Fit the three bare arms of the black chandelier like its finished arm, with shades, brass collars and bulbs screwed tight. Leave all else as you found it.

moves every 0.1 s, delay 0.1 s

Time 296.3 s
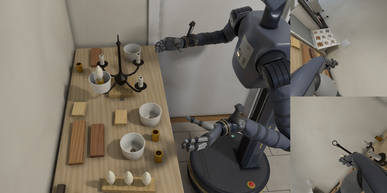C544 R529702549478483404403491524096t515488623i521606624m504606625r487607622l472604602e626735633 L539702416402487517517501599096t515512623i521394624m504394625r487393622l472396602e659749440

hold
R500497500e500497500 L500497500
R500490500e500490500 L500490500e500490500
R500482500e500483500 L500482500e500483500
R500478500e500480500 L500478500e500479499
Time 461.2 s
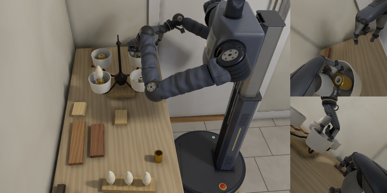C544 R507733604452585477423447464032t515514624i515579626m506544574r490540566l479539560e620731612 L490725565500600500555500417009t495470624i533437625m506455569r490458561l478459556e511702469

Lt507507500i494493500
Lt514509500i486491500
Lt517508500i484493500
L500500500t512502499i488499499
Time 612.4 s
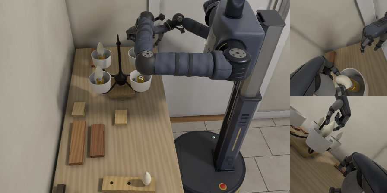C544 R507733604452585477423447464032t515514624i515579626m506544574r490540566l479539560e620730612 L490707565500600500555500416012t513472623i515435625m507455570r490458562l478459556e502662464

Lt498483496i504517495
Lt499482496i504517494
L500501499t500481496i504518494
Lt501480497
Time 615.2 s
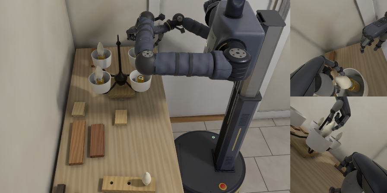C544 R507733604452585477423447464032t515514624i515579626m506544574r490540566l479539560e620730612 L490707565500600500555500416004t499466624i530439626m507455570r490458562l478459556e502662464

Lt499505500i500496500
Lt506508500i494493500
Lt513509500i488492500
Lt516507500i486494500
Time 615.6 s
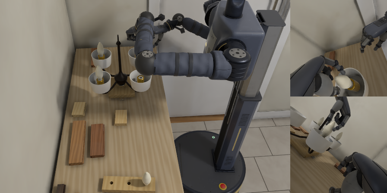C544 R507733604452585477423447464032t515514624i515579626m506544574r490540566l479539560e620730612 L490707565500600500555500417013t501472624i528434625m507455570r490458562l478459556e502662464

Lt512501500i490500500
L500500500t506492499i495508499
Lt503484497i500516497
Lt502482496i502517496
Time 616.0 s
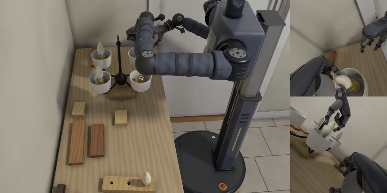C544 R507733604452585477423447464032t515514624i515579626m506544574r490540566l479539560e620730612 L490707565500600500555500417014t515473624i516433625m507455570r490458562l478459556e502662464

Lt498484496i503517496
Lt497484496i503517495
Li504517494
Lt498483495
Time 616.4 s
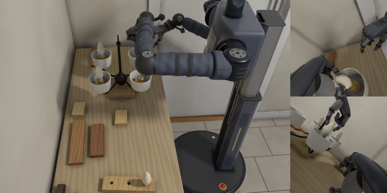C544 R507733604452585477423447464032t515514624i515579626m506544574r490540566l479539560e620730612 L490707565500600500555500416012t512472624i517435626m507455570r490458562l478459556e502662464

Lt498481495i503518494
Lt500480496i502518495
Lt501480497i501518495
Lt503481497i499518495
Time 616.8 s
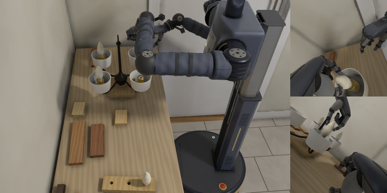C544 R507733604452585477423447464032t515514624i515579626m506544574r490540566l479539560e620730612 L490707565500600500555500416008t504469623i525437625m507455570r490458562l478459556e502662464

Lt505482497i497518494
Lt497500500i504501499
Lt496503501i505498500
Lt497505500i503496500
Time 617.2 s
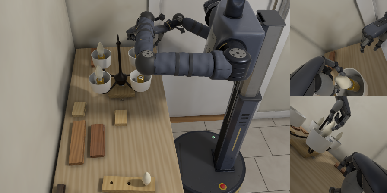C544 R507733604452585477423447464032t515514624i515579626m506544574r490540566l479539560e620730612 L490707565500600500555500416003t499466623i530440625m507455570r490458562l478459556e502662464

Lt503507500i497494500
Lt511509500i490492500
Lt515508500i485493500
Lt513504500i487497500
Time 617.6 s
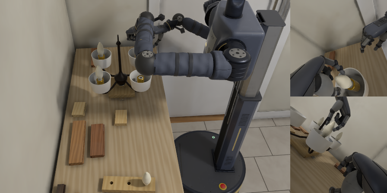C544 R507733604452585477423447464032t515514624i515579626m506544574r490540566l479539560e620730612 L490707565500600500555500417016t505474624i525432625m507455570r490458562l478459556e502662463

Lt508496499i493505499
Lt504487497i499513497
Lt502482496i501518496
Lt498484496i502517496
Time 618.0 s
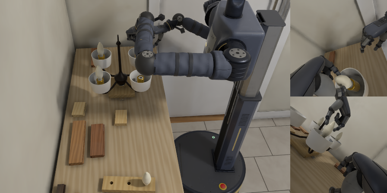C544 R507733604452585477423447464032t515514624i515579626m506544574r490540566l479539560e620730612 L490707565500600500555500417013t515473623i516434625m507455570r490458562l478459556e502662464

Li503516496
L500501500t498484496i504517495
Lt498483496i504517495
Lt498482496i504517494
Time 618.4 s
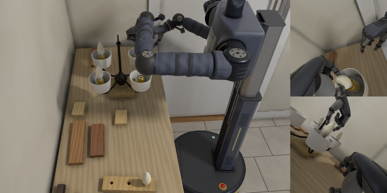C544 R507733604452585477423447464032t515514624i515579626m506544574r490540566l479539560e620730612 L490707565500600500555500416012t511472624i517435625m507455570r490458562l478459556e502662464

Lt500481496i504518494
Lt501480496
Lt503481497i500518495
Lt505482497i498518495
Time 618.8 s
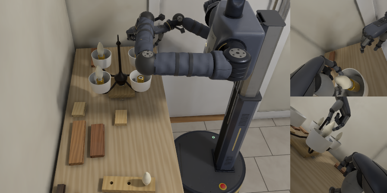C544 R507733604452585477423447464032t515514624i515579626m506544574r490540566l479539560e620730612 L490707565500600500555500416006t503468623i526438625m507455570r490458562l478459556e502662464

Lt497499500i503502500
Lt496503501i504499500
Lt496504501i503497500
Lt501506500i500495500
